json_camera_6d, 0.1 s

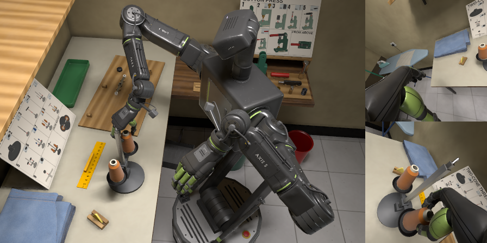R -225 56 1396, -1 61 79, -83 44 -35, 36, tips 15 20 124, 24 71 125, 7 72 126, -10 43 56, -22 42 51. L 31 157 1012, -2 65 76, 89 -33 31, 96, tips 15 12 123, 21 -106 124, 4 -106 125, -13 -107 122, -28 -104 102. Base. Camera 1311, 2 -66 -75
{"right": {"position": [-0.225, 0.056, 1.396], "rotation": [0.563, 0.658, -0.500, -0.826, 0.440, -0.351], "gripper": 0.036, "thumb": [0.015, 0.020, 0.124], "index": [0.024, 0.071, 0.125], "middle": [0.007, 0.072, 0.126], "ring": [-0.010, 0.043, 0.056], "little": [-0.022, 0.042, 0.051]}, "left": {"position": [0.031, 0.157, 1.012], "rotation": [-0.451, -0.683, 0.574, 0.892, -0.331, 0.307], "gripper": 0.096, "thumb": [0.015, 0.012, 0.123], "index": [0.021, -0.106, 0.124], "middle": [0.004, -0.106, 0.125], "ring": [-0.013, -0.107, 0.122], "little": [-0.028, -0.104, 0.102]}, "base": [0.000, 0.000, 0.000]}

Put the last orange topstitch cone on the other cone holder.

{"right": {"position": [-0.225, 0.055, 1.401], "rotation": [0.556, 0.646, -0.522, -0.831, 0.427, -0.357], "gripper": 0.021, "thumb": [0.016, 0.034, 0.122], "index": [0.023, 0.065, 0.124], "middle": [0.006, 0.064, 0.123], "ring": [-0.010, 0.043, 0.056], "little": [-0.022, 0.042, 0.051]}, "left": {"position": [0.031, 0.156, 1.012], "rotation": [-0.451, -0.682, 0.575, 0.892, -0.331, 0.308], "gripper": 0.096, "thumb": [0.015, 0.012, 0.123], "index": [0.021, -0.106, 0.124], "middle": [0.004, -0.106, 0.125], "ring": [-0.013, -0.107, 0.122], "little": [-0.028, -0.104, 0.102]}, "base": [0.000, 0.000, 0.000]}
